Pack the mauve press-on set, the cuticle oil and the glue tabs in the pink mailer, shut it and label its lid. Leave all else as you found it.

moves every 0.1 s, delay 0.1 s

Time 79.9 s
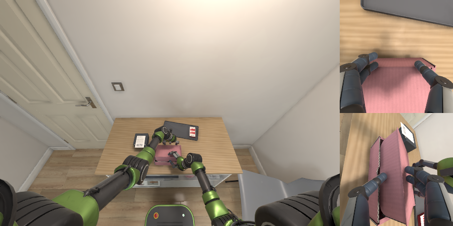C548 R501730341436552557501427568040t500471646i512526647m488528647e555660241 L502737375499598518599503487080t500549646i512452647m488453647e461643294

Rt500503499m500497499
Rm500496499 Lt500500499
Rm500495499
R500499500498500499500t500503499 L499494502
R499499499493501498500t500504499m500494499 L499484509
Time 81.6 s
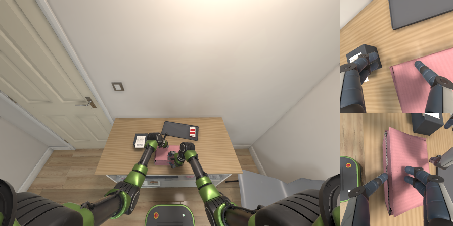C548 R501732338454583531501465594035t500473645i512526647m488524647e550659257 L479727372484582556580544459080t500549645i512452647m488453647e451657266

R499505498494501497500m500497499 L470496489513514512500
R499506497494501497500m500498499 L470496489513514512500
R499505498495500498500 L470497488514514513500
R500507498496501498500 L471498488514514513500
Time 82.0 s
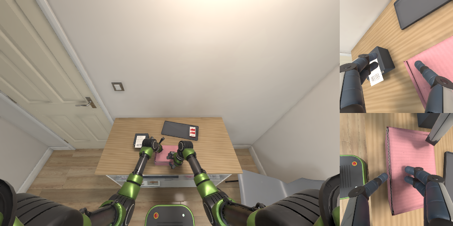C548 R501734338457586526501472596035t500473645i512526647m488524646e549658260 L469725369484570570566560455080t500549645i512452647m488453647e447659255

R500506499497500499500m500499500 L471500487514515513500
L471502486514515513500
R501495500499500500500 L472505486514514513500
R501481500499501500500 L472508485514514513500
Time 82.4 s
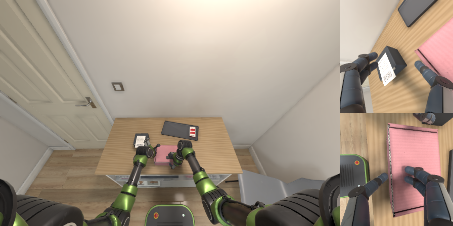C548 R501736338458588524500474597035t500473645i512526647m488524646e549658262 L459726365488555582548576456080t500549645i512452647m488453647e444660244

R507474503499505500500m500501501 L473510485513514512500
R515475507498511499500m500502501 L473512485513514513500
R524483510496517499500 L473513485513514513500
R529489512495520499500 L473513486514514513500
